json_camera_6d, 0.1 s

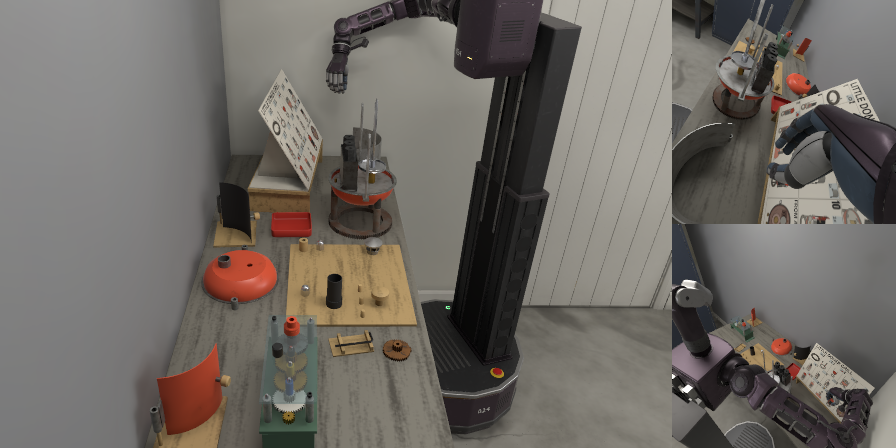R 24 -466 2006, 12 85 50, -36 51 -78, 19, tips 13 23 104, 17 55 105, 3 55 105, -10 56 102, -23 57 92. Base. Camera 983, 3 -85 -52
{"arm": {"position": [0.024, -0.466, 2.006], "rotation": [0.924, 0.086, -0.373, -0.362, 0.513, -0.778], "gripper": 0.019, "thumb": [0.013, 0.023, 0.104], "index": [0.017, 0.055, 0.105], "middle": [0.003, 0.055, 0.105], "ring": [-0.010, 0.056, 0.102], "little": [-0.023, 0.057, 0.092]}, "base": [0.000, 0.000, 0.000]}

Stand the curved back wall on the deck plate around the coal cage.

{"arm": {"position": [0.046, -0.439, 2.014], "rotation": [0.975, 0.009, -0.224, -0.195, 0.530, -0.825], "gripper": 0.020, "thumb": [0.013, 0.023, 0.104], "index": [0.017, 0.055, 0.105], "middle": [0.003, 0.056, 0.105], "ring": [-0.010, 0.057, 0.102], "little": [-0.023, 0.057, 0.092]}, "base": [0.000, 0.000, 0.000]}
